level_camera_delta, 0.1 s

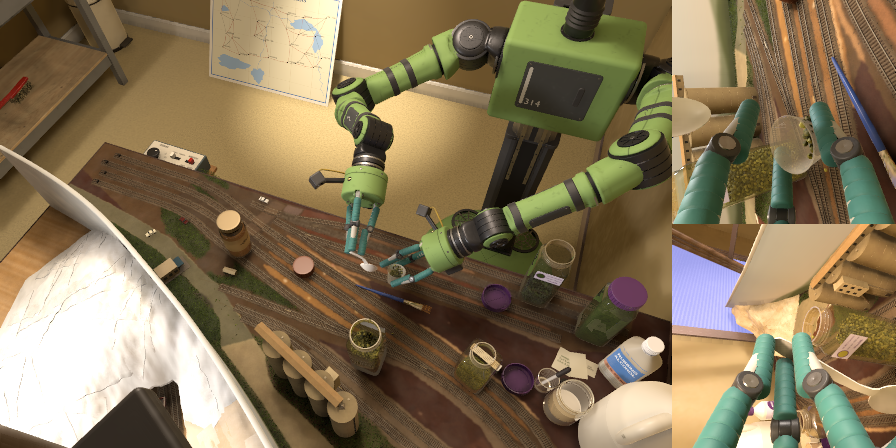R -12 789 467, -19 27 -94, -72 62 32, 15. L 66 956 504, -84 53 -10, 30 62 73, 41. Camera 1069, -5 83 55, 100 6 0

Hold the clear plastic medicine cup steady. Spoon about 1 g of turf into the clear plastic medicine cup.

R465532508521508492497 L467540521511499490498
